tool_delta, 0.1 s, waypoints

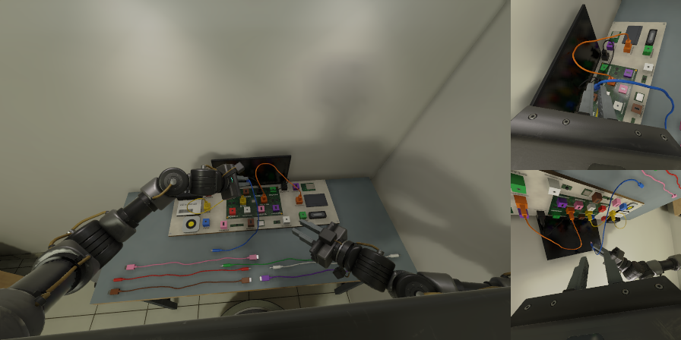R 135 604 251, -67 37 64, -69 1 -72, 29. L -38 633 441, 54 69 48, 25 42 -87, 10. Base. Head -5 52. Camera 826, 0 79 62, 100 0 0

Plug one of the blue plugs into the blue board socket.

R500500500499501500500 L423482522510485439490 B500500500 E503499
